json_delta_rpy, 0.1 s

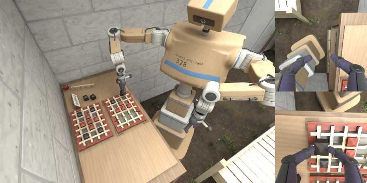R 285 -412 910, -1 0 -100, 51 86 0, 28, tips 0 -23 145, 0 22 146. L 368 143 977, 0 0 -100, 88 -47 0, 45, tips 0 31 146, 0 -31 146. Base. Camera 879 82 1718, -59 -35 -73, -53 85 1

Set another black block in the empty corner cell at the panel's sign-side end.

{"right": {"position": {"x": 1.2, "y": 1.4, "z": -9.4}, "grip": 0.11}}
